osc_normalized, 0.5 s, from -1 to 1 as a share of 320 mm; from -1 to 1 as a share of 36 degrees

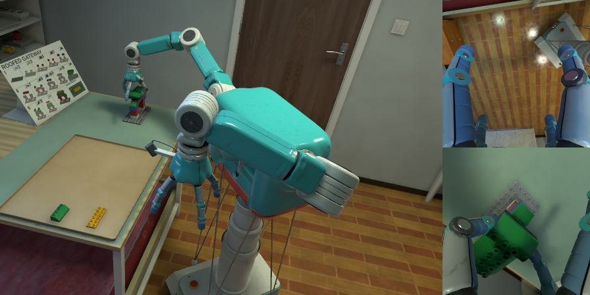R 262 -741 905, -1 1 -100, 80 -60 -1, 57, tips 0 -38 122, 98 0 106, 0 32 122, -98 0 106. L 450 316 1179, 0 0 -100, 1 -100 0, 126, tips 0 73 123, 73 0 123, 0 -73 123, -73 0 123. Base. Camera 709 817 1702, -45 -70 -55, -88 46 14

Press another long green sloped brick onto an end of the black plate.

[0.001, -0.001, 0.008, 0.000, 0.000, 0.000, 0.34, 0.000, 0.000, 0.000, 0.000, 0.000, 0.000, 0.000, 0.000, 0.000, 0.000, 0.000, 0.000, 0.000, 0.000, 0.000, 0.000, 0.000, 0.000, -1.00, 0.000, 0.000, 0.000, 0.000, 0.000, 0.000, 0.000, 0.000, 0.000, 0.000, 0.000, 0.000, 0.000, 0.000, 0.000]
